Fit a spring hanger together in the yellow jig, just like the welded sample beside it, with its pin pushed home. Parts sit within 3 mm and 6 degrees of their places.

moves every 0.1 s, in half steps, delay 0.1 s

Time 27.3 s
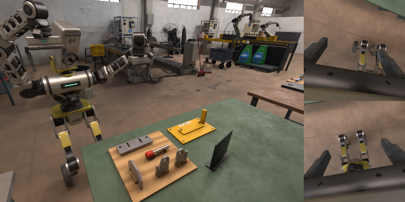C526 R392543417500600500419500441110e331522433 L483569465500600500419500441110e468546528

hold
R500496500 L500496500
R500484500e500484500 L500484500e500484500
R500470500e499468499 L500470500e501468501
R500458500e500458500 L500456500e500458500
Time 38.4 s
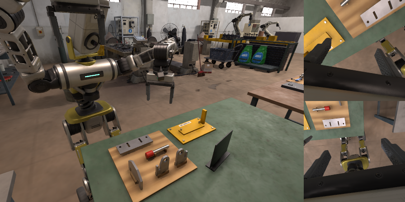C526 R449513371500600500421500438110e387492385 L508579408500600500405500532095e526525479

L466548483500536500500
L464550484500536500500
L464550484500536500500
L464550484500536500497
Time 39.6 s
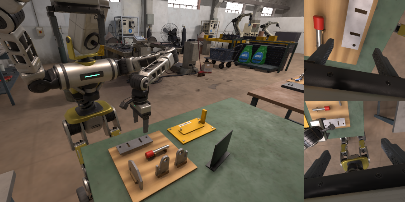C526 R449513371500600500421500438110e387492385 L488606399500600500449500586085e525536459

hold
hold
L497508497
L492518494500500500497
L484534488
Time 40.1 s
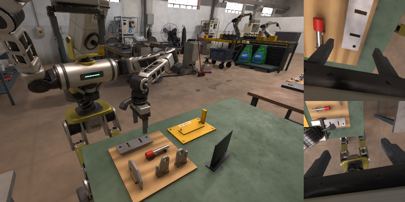C526 R449513371500600500421500438110e387492385 L487607399500600500449500586085e524536458

L477548483
L474558480e486520464
L478560482500500500495
L486560488
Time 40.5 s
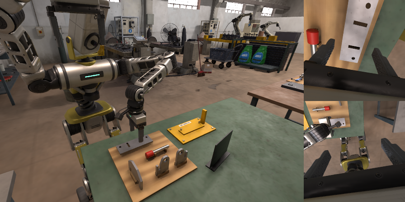C526 R449513371500600500421500438110e387493385 L482619395500600500450500586077e522541450

L493558495
L497546497
L499530499
L499514499
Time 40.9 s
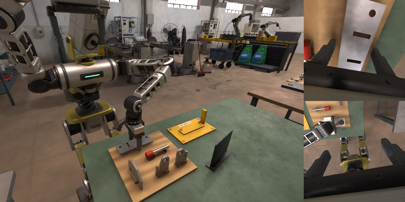C526 R449513371500600500421500438110e387493385 L481629394500600500449500586077e521547447

L500504500
hold
L500500500500500500460
L500500500500500500460
L500500500500500500460
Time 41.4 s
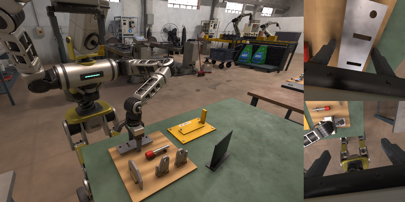C526 R449513371500600500421500438110e387493385 L481630394500600500450500586058e521547447

L500500500500500500490
L500500500500500500490
L500500500500500500490
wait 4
L500492500
L500484500
L499468499
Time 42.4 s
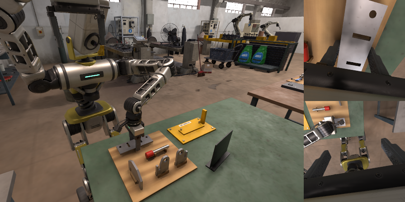C526 R449513371500600500421500438110e387493385 L481630394500600500450500586058e521547447

L500454500
L512448505e506470519
L529454511e514470533
L547472519e522482545
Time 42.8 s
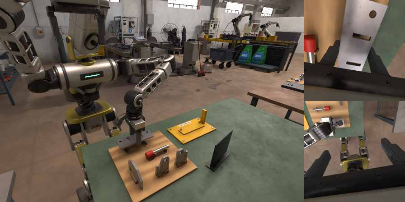C526 R449513371500600500421500438110e387492385 L483621394500600500450500586058e522543449

L562490527e528496555
L572496532e528502558
L573496534e526502562
L572498532e521504556
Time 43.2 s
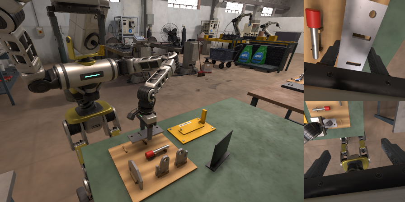C526 R449513371500600500421500438110e387492385 L496619400500600500450500586058e527542460

L572500529e518508553
L572500529e516506553
L573500531e513504553
L575496532e510504550
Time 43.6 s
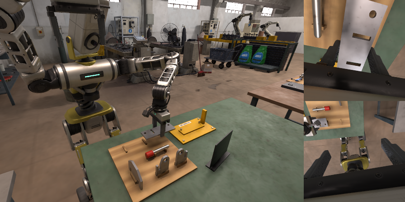C526 R449513371500600500421500438110e387492385 L514620408500600500450500586058e531544474

L573496531e508506544
L573496531e506506543
L571498531e505508541
L569498532e502504536
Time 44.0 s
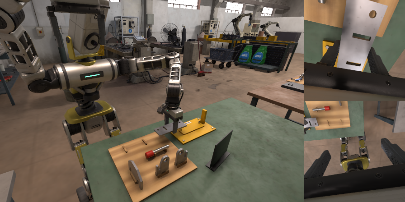C526 R449513371500600500421500438110e387492385 L530620415500600500450500586058e533545484

L570500533e501504534
L572496532e501506531
L572496532e501510526
L568498530e500506521
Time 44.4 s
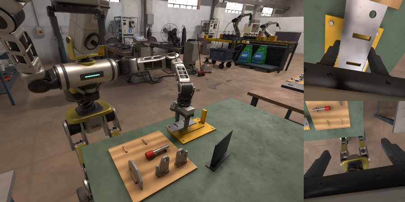C526 R449513371500600500421500438110e387492385 L543620421500600500450500586058e533546489

L562502530e500508518
L552506525e499504514
L540510521
L526508514
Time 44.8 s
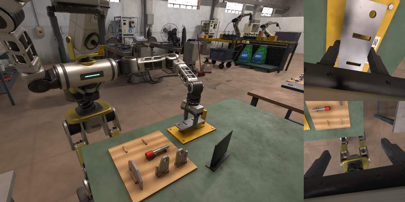C526 R449513371500600500421500438110e387492385 L556622427500600500450500586058e533548493

L516504509
L508500503
hold
hold
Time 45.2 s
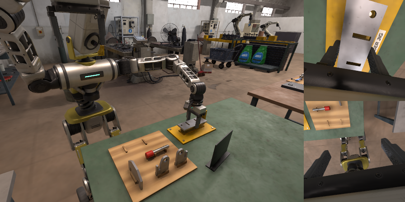C526 R449513371500600500421500438110e387492385 L559623429500600500450500586058e533549493

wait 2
L499498501
L500500500
L501502501
L500504500499500501500
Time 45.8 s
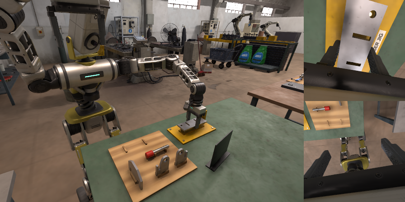C526 R449513371500600500421500438110e387492385 L559624429500600500450500586058e533549493

L499506501
L500508503
L500508503
L499508501
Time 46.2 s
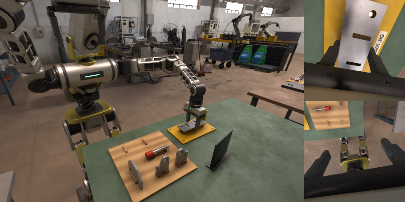C526 R449513371500600500421500438110e387492385 L559626429499600499450500586058e533551493

L500506500
L499506499
L499506499
L499508499
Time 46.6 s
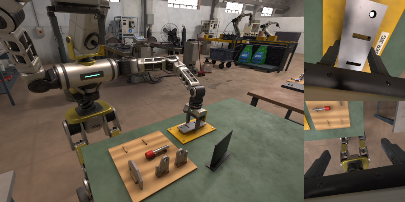C526 R449513371500600500421500438110e387492385 L559628429499600500450500586058e533551493

L499508499
L499506499
L500502500
L500502500
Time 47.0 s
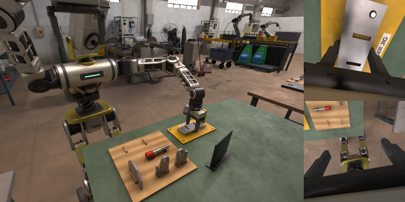C526 R449513371500600500421500438110e387492385 L559630429500600500449500586058e534552492

hold
hold
L499506499500500500515
L499506499500500500514
hold
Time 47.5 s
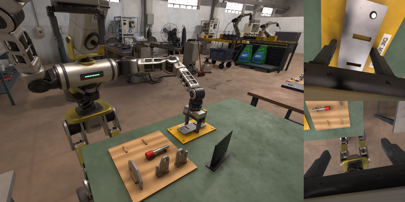C526 R449513371500600500421500438110e387492385 L559630428500600500449500586072e534552492

hold
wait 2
L500492500
L500480500
L500458500
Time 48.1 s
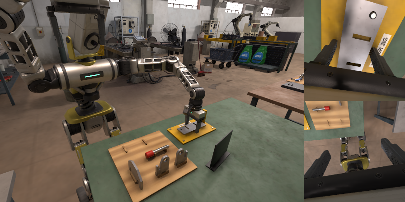C526 R449513371500600500421500438110e387492385 L559629429500600500450500586072e534552492

L497440497e497474508
L491434487
L483436472500500500495
L474446453
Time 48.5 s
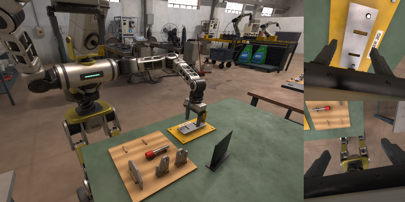C526 R449513371500600500421500438110e387492385 L557617427500600500450500586072e533548493

L464456439500500500493
L458464433
L455466432500500500497e493478444
L454468431e489474440
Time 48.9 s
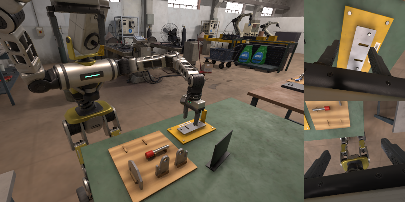C526 R449513371500600500421500438110e387492385 L548607412500600500449500586061e532543482

L453472430500500500496
L454482428
L457490428499500501496
L457496426
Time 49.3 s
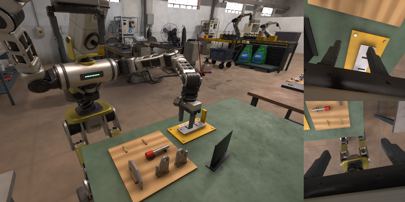C526 R449513371500600500421500438110e387492385 L539603397500600500449500586053e529540468

L456496421500500500496
L455496420e464498422
L455496420500500500497e459500421
L456496421e454504425
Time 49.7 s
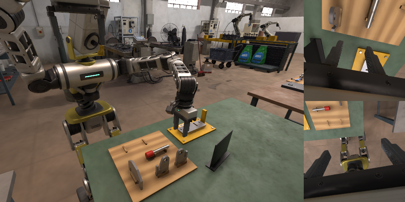C526 R449513371500600500421500438110e387492385 L531602382500600500449500586045e524540455

L455498423500500500496e449512425
L453502424e443516428
L453504427e436518429
L458508438
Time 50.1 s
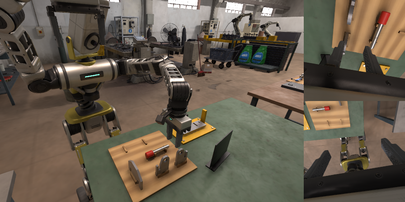C526 R449513371500600500421500438110e387492385 L519602364499600500449499586042e510543434

L462512451
L470514470497500500500
L480510483
L492504494
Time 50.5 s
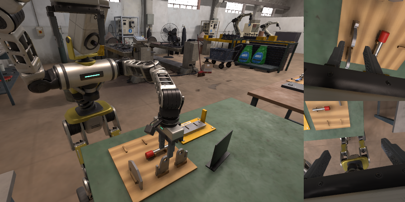C526 R449513371500600500421500438110e387492385 L513604357499600499449500586042e502547428

L497502497
hold
hold
L501506499500500500497
L501514499
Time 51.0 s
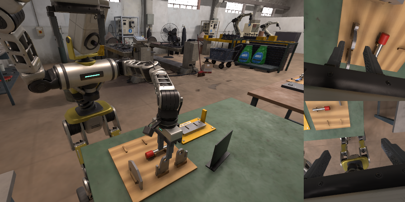C526 R449513371500600500421500438110e387492385 L513605356499600499449500586042e502547427

L500526497501500499496
L499536499501500499492
L499542499
L501542499
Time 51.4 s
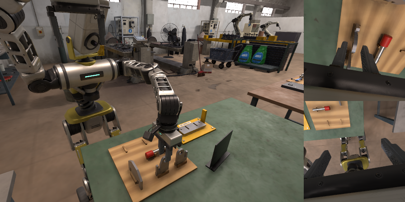C526 R449513371500600500421500438110e387492385 L512610356500600500449500586031e501550426

L500532497
L500520497
hold
L500502500500500500497
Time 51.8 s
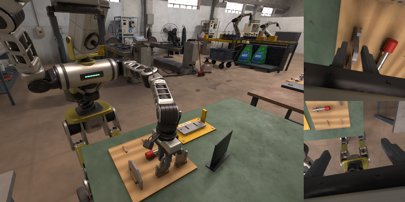C526 R449513371500600500421500438110e387492385 L513617355500600500449500586031e500554425

hold
L500500500500500500473
hold
hold
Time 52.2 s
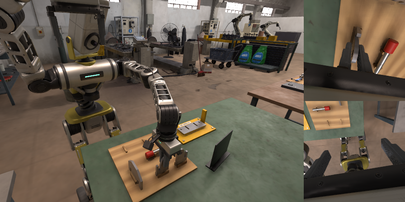C526 R449513371500600500421500438110e387492385 L513617355500600500449500586008e500554425

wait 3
L501494499
L500486500
L500468500
L499452501
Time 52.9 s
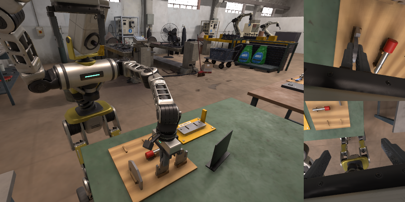C526 R449513371500600500421500438110e387492385 L513616355500600500449499586008e500554426

L497438508499494499500e515456516
L495428518500488500500e521448524
L493426531500482500500e531444534
L492430539501478501500e533446543
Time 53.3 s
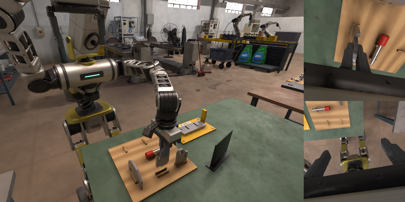C526 R449513371500600500421500438110e387492385 L512604357500600500446501584008e503546429

L503444545500474500500
L514462549501470501500
L532484557501466501500
L543498563500464500500
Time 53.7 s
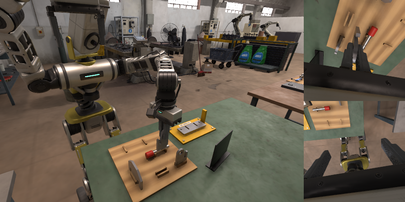C526 R449513371500600500421500438110e387492385 L513592368500600500429500570008e513535441

L549506566500464500500e545488568
L549508566500464500500e539490564
L550506565500464500500e535494563
L553506565501464501500e529496562
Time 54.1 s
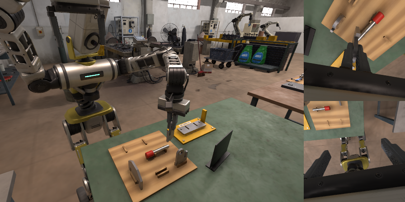C526 R449513371500600500421500438110e387492385 L523593382501600499413501548008e522534455

L553506565501464501500
L550506565500464500500
L548506565500464500500
L549506566500464500500
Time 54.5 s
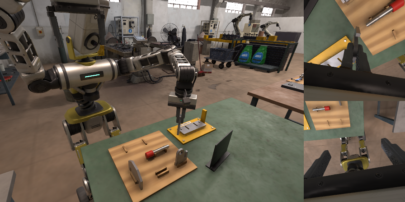C526 R449513371500600500421500438110e387492385 L533595394500600499404500527008e526534465

L549508566500464500500e514502560
L549506566500464500500e511502557
L548504565500464500500e508504554
L548504565500464500500e507506553
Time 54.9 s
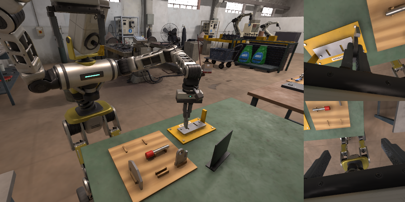C526 R449513371500600500421500438110e387492385 L545596410500600499400500497008e530535482

L549504563500464500500e506510551
L548506562501464501500e503510545
L548506562501464501500e502512544
L548510559501464499500e501514543
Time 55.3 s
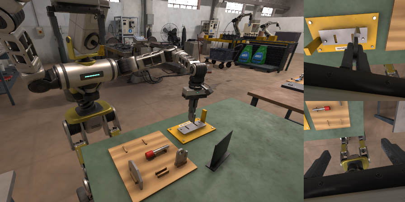C526 R449513371500600500421500438110e387492385 L554598422500600499404500473008e531537490

L543522550501470499500e502524536
L532536536500478500500e504530523
L522544521500486500500e504522510
L514542509500492500500
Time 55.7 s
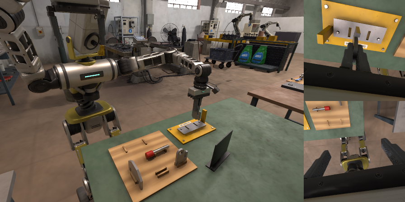C526 R449513371500600500421500438110e387492385 L562603432500600500412500453008e532541497

L507532505
L504520502
hold
hold
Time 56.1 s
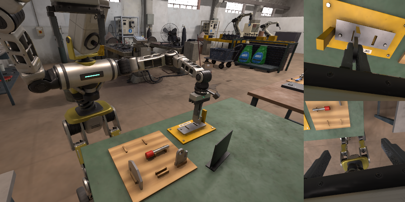C526 R449513371500600500421500438110e387492385 L565610434500600500414500450008e532544497

hold
hold
L500500500
L500502500499498499500
L501506501
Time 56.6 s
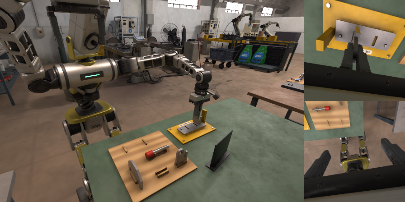C526 R449513371500600500421500438110e387492385 L565610434500600500414500450008e532544497

L501508501
L500508500
L500504500
L500502500
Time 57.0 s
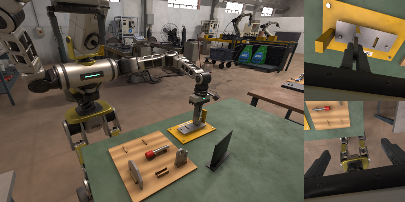C526 R449513371500600500421500438110e387492385 L565612434500600499414500449008e532545497

hold
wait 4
L500500500
L501504499
hold
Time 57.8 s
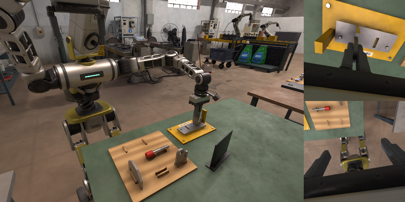C526 R449513371500600500421500438110e387492385 L565613434501600499414500449008e532545497

L500504500
L500506500
L500508500
L500512500
L500514500
L500516500
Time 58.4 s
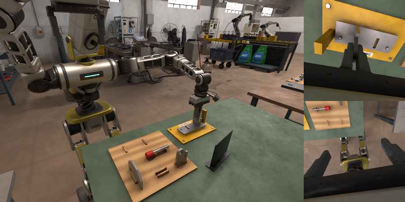C526 R449513371500600500421500438110e387492385 L565613434501600500414501449008e532545496

L501518501
L501520501
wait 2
L501518501
L501514501
L500508500
L500502500
